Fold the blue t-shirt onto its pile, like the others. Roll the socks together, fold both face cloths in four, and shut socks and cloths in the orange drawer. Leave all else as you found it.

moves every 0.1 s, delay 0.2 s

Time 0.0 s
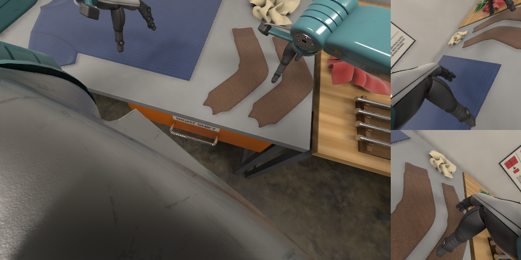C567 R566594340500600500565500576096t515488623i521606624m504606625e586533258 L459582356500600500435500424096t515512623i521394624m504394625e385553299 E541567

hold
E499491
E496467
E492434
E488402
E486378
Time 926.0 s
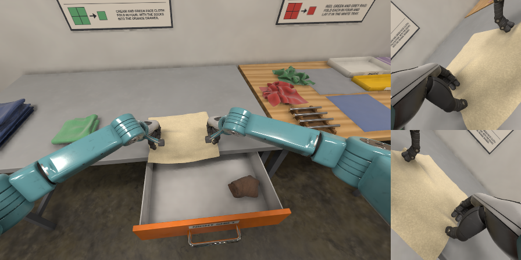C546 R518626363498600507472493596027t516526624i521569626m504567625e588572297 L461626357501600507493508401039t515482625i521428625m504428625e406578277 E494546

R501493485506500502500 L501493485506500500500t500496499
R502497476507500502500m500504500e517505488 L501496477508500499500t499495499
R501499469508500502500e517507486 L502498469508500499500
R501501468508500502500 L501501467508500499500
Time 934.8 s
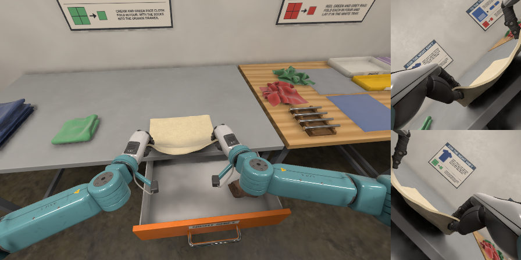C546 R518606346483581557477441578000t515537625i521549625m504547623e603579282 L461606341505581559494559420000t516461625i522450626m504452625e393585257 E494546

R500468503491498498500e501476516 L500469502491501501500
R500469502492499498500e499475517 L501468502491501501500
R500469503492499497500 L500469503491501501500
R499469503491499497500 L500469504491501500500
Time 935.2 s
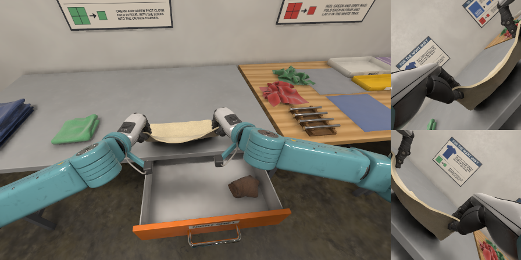C546 R517593347485588546474452584000t515537625i521549625m504547623e603570289 L461593341504588548492548413000t516461625i522450626m504452625e392577265 E494546

R499468504491499497500 L500469504490501501500e502475520
R499469504491499497500 L500469503490502501500
R499469504491499497500 L500468504491501501500
R499469504491499497500 L500469504491501501500
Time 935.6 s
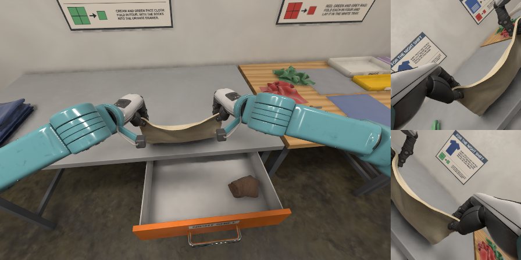C546 R517580348489593534470464588000t515538625i521549625m504547623e601560295 L461580342504593536489536407000t516460625i522450626m504452625e393568273 E494546

R499469504491499497500 L500469505491501501500
R499469504491499497500 L500469505491501501500
R499474504493499498500 L500474504492501501500
R500481503495499498500 L500481503494501501500
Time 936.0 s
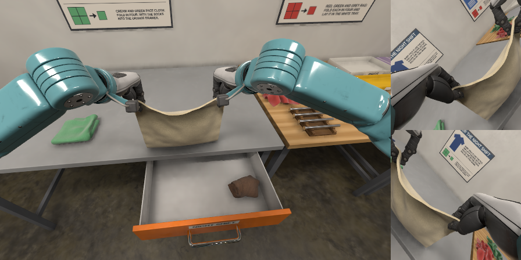C546 R517569349492597523468476592000t515538625i521549625m504547623e597553299 L461569343503597525488525404000t516460625i522450626m504452625e396561279 E494546

R500490502497500499500 L500490502
L500496501499500500500
hold
hold
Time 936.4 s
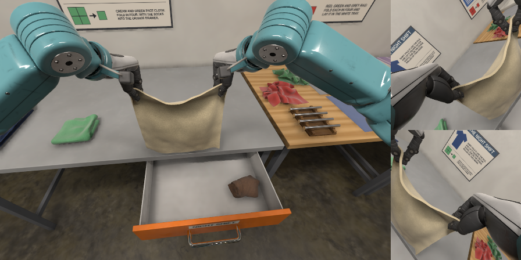C546 R517562350494599516467483593000t515538625i521549625m504547623e594547302 L461562344503598518486518403000t516460625i522449626m504452625e399554283 E494546

hold
hold
hold
hold
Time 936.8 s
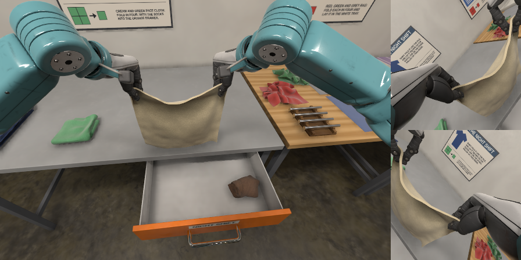C546 R517562350494598516467483593000t515538625i521549625m504547623e594547302 L461562344503598518486518403000t516460625i522449626m504452625e399554283 E494546

hold
hold
hold
hold
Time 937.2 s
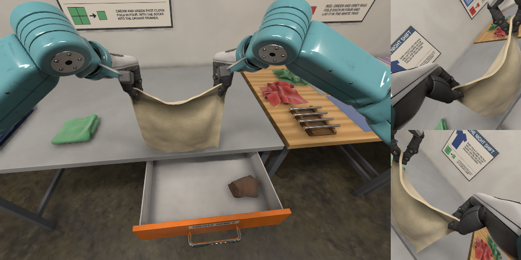C546 R517562350494598516467483593000t515538625i521549625m504547623e594547302 L461562344503598518486518403000t516460625i522449626m504452625e399554283 E494546

hold
hold
hold
hold
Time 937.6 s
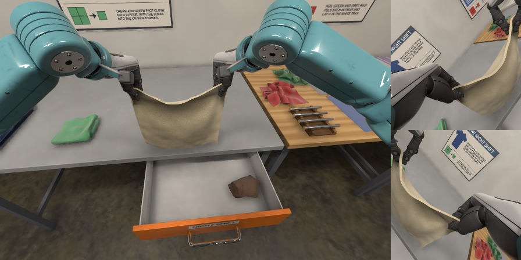C546 R517562350494598516467483593000t515538625i521549625m504547623e594547302 L461562344503598518486518403000t516460625i522449626m504452625e399554283 E494546

hold
hold
hold
hold
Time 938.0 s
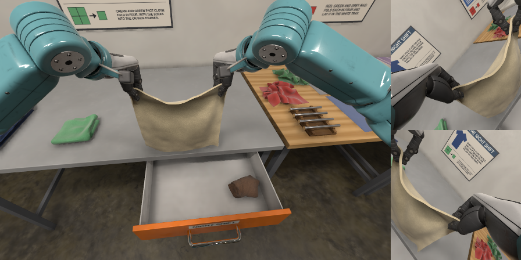C546 R517562350494598516467483593000t515538625i521549625m504547623e594547302 L461562344503598518486518403000t516460625i522449626m504452625e399554283 E494546

hold
hold
hold
R500495503499500499500 L499496503498500500500
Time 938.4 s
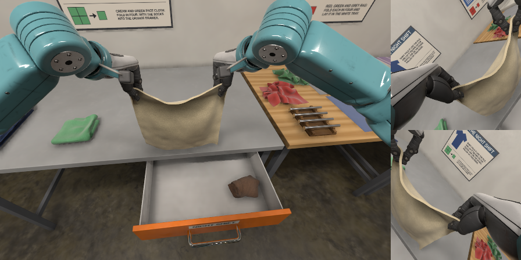C546 R517562350494598516467483593000t515538625i521549625m504547623e594547302 L461562344503598518486518403000t516460625i522449626m504452625e399554283 E494546

R500491508497500499500 L498492507497500500500
R499491512496500499500 L498491512496500501500
R498494515496500499500 L498494515496499501500
R498499518496501498500e490492505 L499499518496499501500
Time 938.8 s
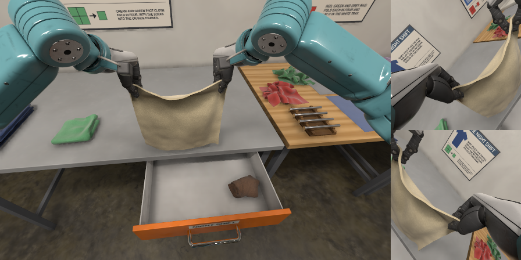C546 R517559353495599513467486593000t515538625i521549625m504547623e591545304 L460560347502599514486514402000t516460625i522449626m504452625e401552285 E494546

R498504519496501498500 L498504519496499501500
R498507519497501499500 L498507519496499500500
R498509518497501499500 L498509518497499500500
R499510518498501499500 L498510517498499500500
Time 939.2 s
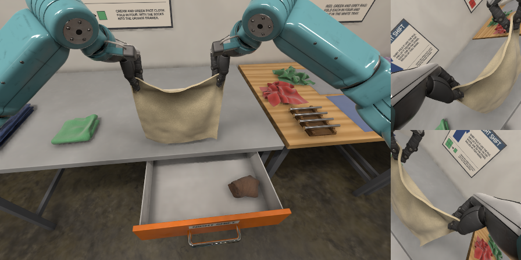C546 R516560360498600507467493594000t515538625i522549625m504547623e587543306 L460561354501600508488508401000t516459625i522449626m504452625e405550288 E494546

R498511517498501499500 L498510517498499500500
R498512516498501499500 L499512517497499501500
R498512516498501499500 L499512516498499501500
R499513516498501500500 L498513515498499500500
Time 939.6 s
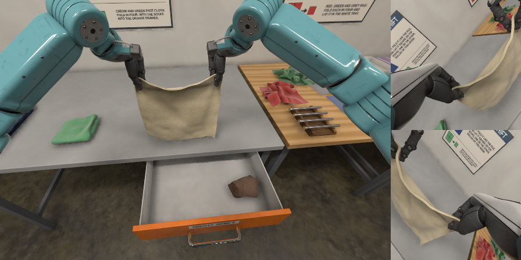C546 R515565368499600503469497595000t515538625i522549625m504547623e582544307 L459565362501600504489504401000t517459625i522449626m504452625e409550290 E494546

R498513515498500500500 L498513515498499500500e507498503
R498513515498500499500 L498513515498500500500
R499513514 L499512515498500500500
R499514514499500499500 L498514515
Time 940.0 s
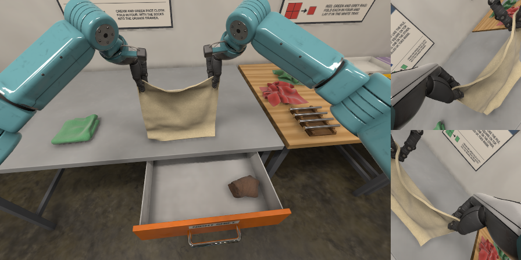C546 R515571374500600500469500595000t515538625i522549625m504547623e577545308 L458571368500600500490500401000t517459625i522449626m504452625e412550291 E494546

R499514514498500500500 L499514514499500501500
R498514514498500500500m501491495 L499515513498500501500
R498515513 L499514513
R499515512 L498515512
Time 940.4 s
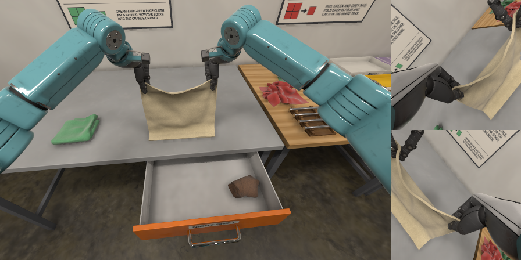C546 R514577380501600497469503595000t515538625i522549625m505547623e572546309 L458577374500600497490497401000t517459625i522449626m504452625e417550293 E494546

R499515512 L499516512
R499516511 L499516511
R499517511 L499516510
R499517510 L499517510
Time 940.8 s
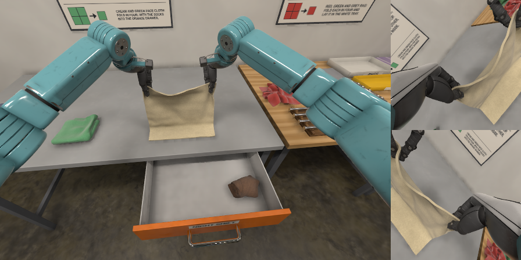C546 R513582385501600497469503595000t516538625i522549625m507547623e569547310 L457583379500600497490497401000t517459625i522449626m504452625e420551294 E494546

R499516509 L499517510
R499513507 L499514507
R499510505500500500500 L499509505
L500504503
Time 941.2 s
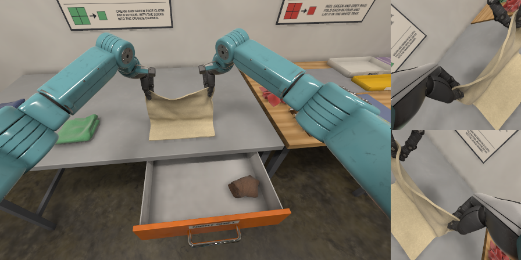C546 R513590389501600497469503595000t516538625i522549625m507547624e563550310 L457590383500600497490497401000t517459625i522449626m504452625e425553295 E494546

hold
hold
hold
hold
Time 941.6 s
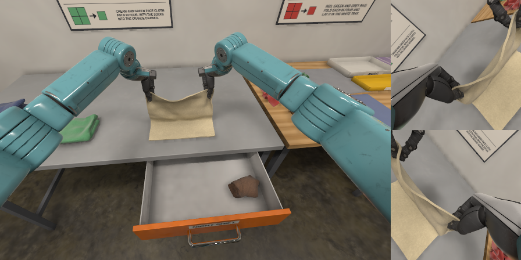C546 R513591390501600497469504595000t516538625i522549625m507547624e562550310 L457591384500600497490497401000t517459625i522449626m504452625e426553295 E494546

hold
hold
hold
hold
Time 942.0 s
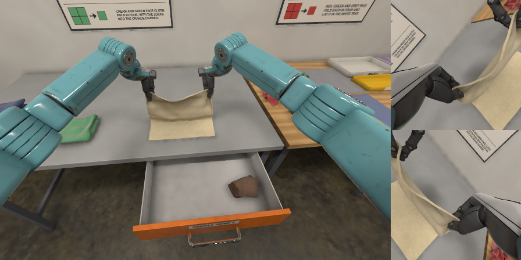C546 R513591390501600497469503595000t516538625i522549625m507547624e563550310 L457591384500600497490497401000t517459625i522449626m504452625e426553295 E494546

hold
R500501501
R500502506501500500500 L499502505501500500500
R499504510503500501500 L498504510502500500500
R498506514504500501500 L498506514504500499500
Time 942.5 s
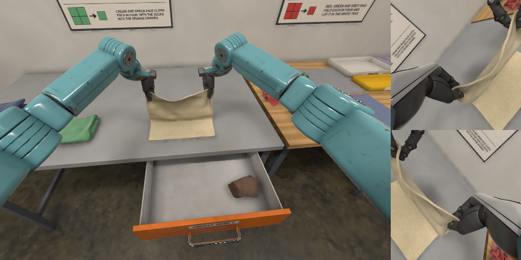C546 R513592390501600497469503595000t516538625i522549625m507547624e562550310 L457591384500600497490497401000t517459625i522449626m504452625e425553295 E494546

R499508515505500501500 L499508515506500499500
R499508512506500502500 L499510512506500500500
R499510508506500502500 L499510508506500500500
R500511505507500502500 L499510504507500499500
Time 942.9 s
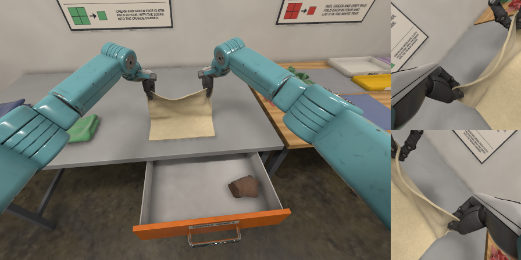C546 R512594396499600503469497595000t516538625i522549625m507548624e558550310 L456594390501600504490504401000t517459625i522449626m504452625e429553296 E494546

R500511500508500502500 L499511500507500499500
R501512494508500503500e526516496 L499512495508500499500
R501513490508500503500e529516494 L501513490509500499500
R501513487508500503500 L501513487509500499500e474522485
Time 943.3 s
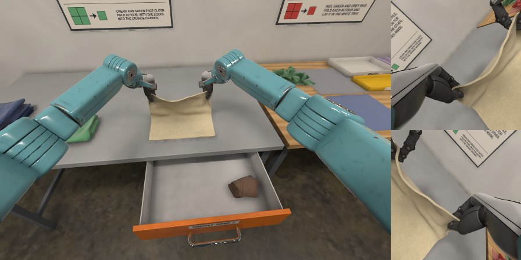C546 R512599397496599513470486594000t516538625i522548625m507547624e562555309 L456599391502599514490514401000t517459625i522449626m504453625e426558294 E494546

R501513486508500503500 L501513486509500499500
R502511485508500503500 L501512485509500499500
R502511484509500503500 L501512484509500499500
R502511483509500503500 L501511484509500499500
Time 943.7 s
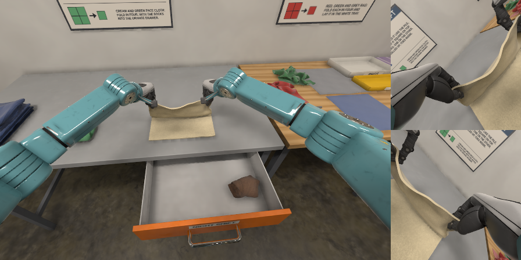C546 R513604392492596526471472592000t516538625i522548625m507547624e575564304 L456604385503596528490529405000t517460625i522449626m504453625e414569286 E494546

R502512483508499503500 L501511484508500499500
R502512484508499503500 L501511486508500498500
R502512486508500503500 L501512487509500499500
R501513487508500503500 L501514487508500499500
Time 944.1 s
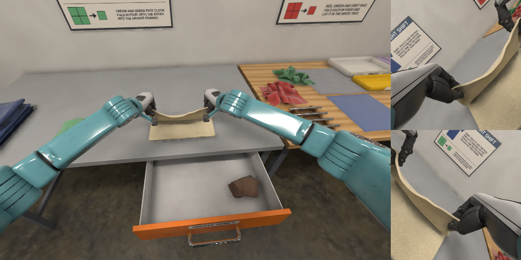C546 R513608386488592537472461588000t516538625i522548625m507547624e581571300 L457608380504592539491539408000t517460625i522449626m504453625e410576281 E494546

R501514488508500502500 L501514488508500499500
R501515489507500502500 L501514489508500499500
R501515490507500502500 L501515490507500499500
R501515492506500502500 L500515493506500499500
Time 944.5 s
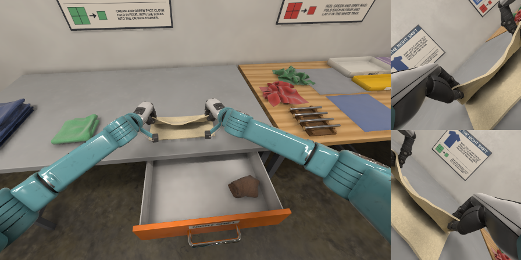C546 R514614380484586548474449582000t516538625i522548625m507547624e586581292 L457614375505586551491551415000t517460625i522449626m504453625e408586271 E494546

R501514493506500502500 L501514494506500500500
R501513495505500502500 L501514495505500500500
R500513495505500501500 L501513495505500499500
R500510496504500501500 L500511496504500499500e503508492
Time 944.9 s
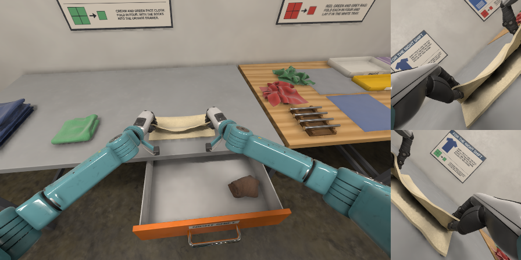C546 R514620377482581555475442578000t516538625i522548625m507547624e586588286 L457620372506581558492558419000t517460625i522450626m504453625e410592265 E494546

R500508498 L500508497e502504495
L500503499501500500500e501502498
R500501500 L500501500
hold
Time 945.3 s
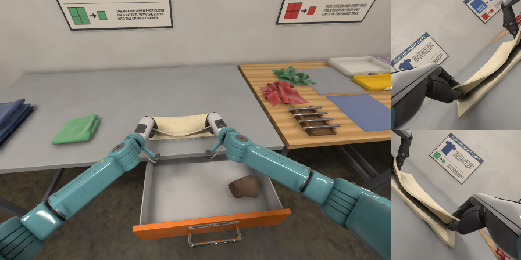C546 R514623376481579558476439576000t516538625i522548625m507547624e585591283 L458623371507579561492561421000t517460625i522450626m504453625e411595263 E494546

hold
Rt504540478 Lt504461478i495528484
R500500500501500500500t502528487i497485492m498498497 Lt502473486i497518491m501503496
R500499500t500503497i499506500m497513501 L500499500t499499497i499496499m500487500
Rt499485500i500521501m499523502 Lt498517500i500481500m500478501
Rt499481500i499521501m499521502 Lt499520500i499479500m501481501
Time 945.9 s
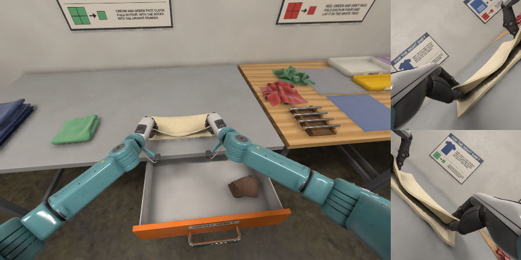C546 R514623376481579558476439575000t516538625i522549625m506548624e585592283 L458623371507579561492561421000t517460625i522449626m504452625e411595263 E494546

Rt500482501i499519499m499516501 Lt500519501i499481499m501484501
Rt500493500i499508499m499506500 Lt500508500i499493499m500493500
Rt500497500i499502499m500502500 Li500499500m500497500
Ri500499500m500499500
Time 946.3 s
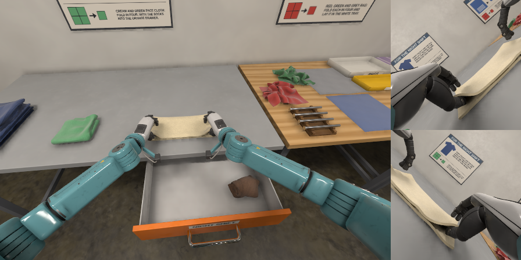C546 R514623376481579559476438575035t515523624i521572625m504573625e585592283 L458623371507579561492562422035t515478624i521427625m505428625e411595263 E494546

Rt500497500 Li500501500
hold
R500500500 L500500500
R500499500e502496503 L500499500
R501498499t500497501 L500498499
R501497497 L500497497t500502501
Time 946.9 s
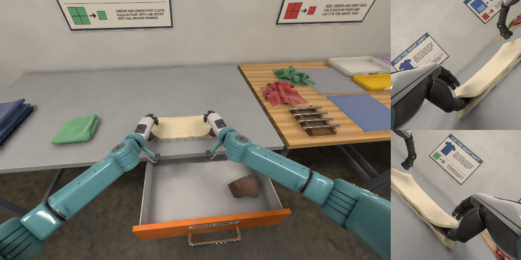C546 R514623376481579559476438575036t515522624i521572625m504572625e585591283 L458623371507579561492561422036t515478624i521428625m504427625e411595263 E494546

R502497495 L500497495
R502497495 L499497494t500499500
R502497494t499500500 L499497494
R501497494t500502500 L500497494
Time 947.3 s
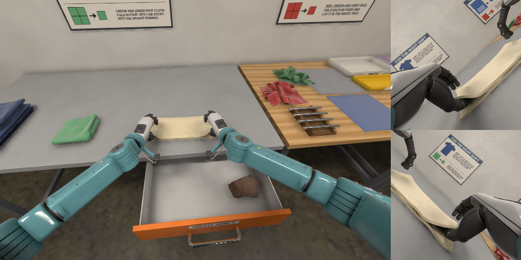C546 R515622375481579559476438575038t515520625i521572625m504572625e586591283 L458622370507579561492562422038t515480625i521428625m504427625e410595262 E494546

R502497494 L500497493
R502497494 L499497493
R502497494 L499497494
R501498494 L500498494
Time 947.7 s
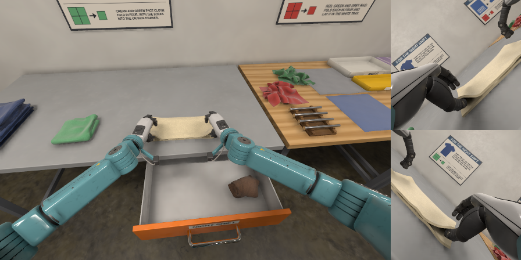C546 R515620372481579559476438575037t515521625i521572625m504572625e589591282 L457620367507579561492562422036t515478624i521428625m504427625e407595260 E494546

R501499495 L500498495
R501498496499500500500 L499498496
R501493497497499500500 L499494497497501499500
R500489497494498500500 L500489497494501499500
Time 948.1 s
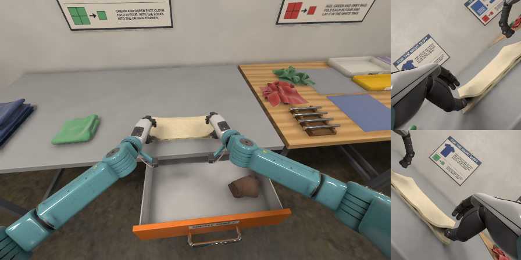C546 R516620370481579558476439575036t515521625i521572625m504572625e591591281 L457619364507579561492562422036t515478624i521428625m504427625e406595258 E494546

R499484498490496500500 L501484497491502498500
R499483498487495500500 L502482496488503497500
R499486500486495501500 L502486498486504497500
R498492501485496501500 L502492500486504497500
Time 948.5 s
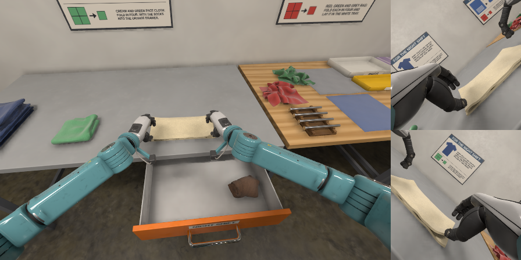C546 R516615369479585549473447580036t515521625i521572625m504572625e594583286 L457615363510584553492554416036t515478624i521428625m504427625e401589263 E494546

R498496504485496501500 L502496503486504496500
R498498507485497502500 L503498505486504496500
R497499511485497503500 L505499507486504496500
R496500514486497502500e489479518 L507500508486504495500
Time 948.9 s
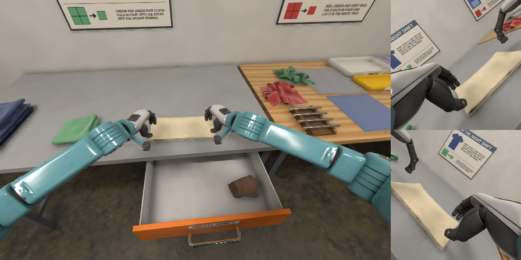C546 R515612368476592531469462587036t515521625i521572625m504572625e595576291 L458612362516592537489538408036t515478624i521428625m504427625e399582268 E494546

R495500517486497502500 L508500510486504495500e509482520
R494499519485498502500 L509500512486504496500
R494499522485498503500 L510499515487504496500
R494500524486498503500 L511500516487504496500
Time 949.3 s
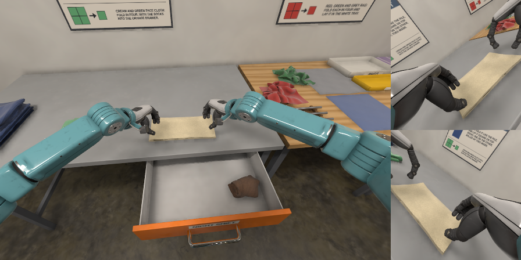C546 R513612374472596508466483592036t515521625i521572625m504572625e588565300 L462612365524596514485517403036t515478624i521428625m504427625e403573278 E494546

R495500521489498502500 L509500514490504497500
R496500514493498501500 L506499510493503497500
R498500507 L503499504
R499500502499500500500
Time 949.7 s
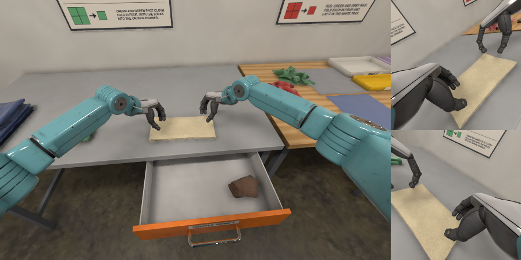C546 R511612382469594489463499593036t515521625i521572625m504572625e574562305 L466612370530595496480502402036t515478624i521428625m504427625e412569286 E494546

L500501500
R500500500
R500501500
R500507500e498515499 L500506500e504514499
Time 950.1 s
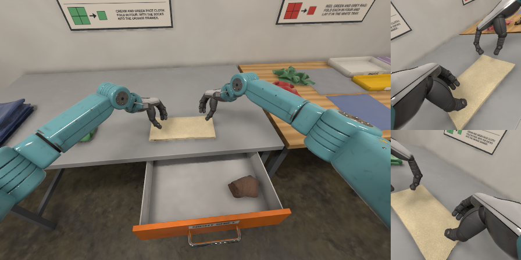C546 R510612383468594487462501593036t515521625i521572625m504572625e572561306 L467612371531595494479500402036t515478624i521428625m504427625e413568286 E494546

R500516500e496534497 L500516500499500500500e507531499
R500523500e495545497 L501524500e509541499
R501522502e495543498 L500522501e508541499
R500516500e495538499 L500516500e507536499
